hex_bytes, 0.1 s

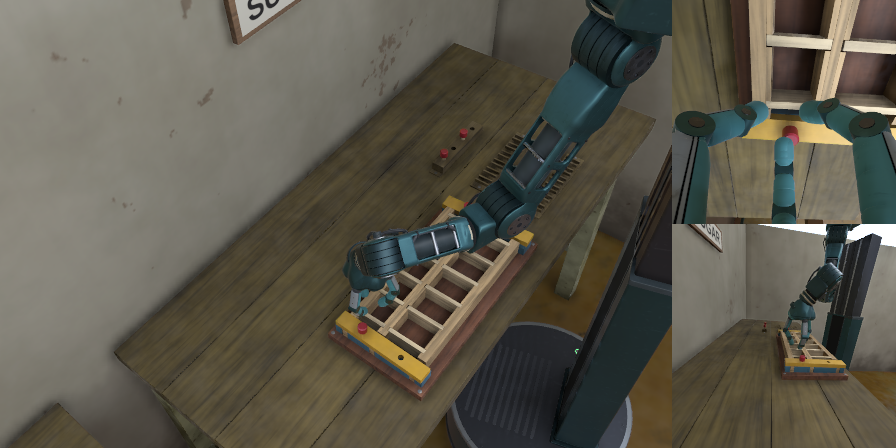R -14 1148 748, 0 100 -1, 42 -1 -91, 32, tips 0 -25 153, 21 12 153, -21 12 153. Base. Camera 1260, -6 77 64, 100 7 0

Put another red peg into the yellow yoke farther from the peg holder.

8D97407F87FE7F7879C84800800800800800800800800800800800800
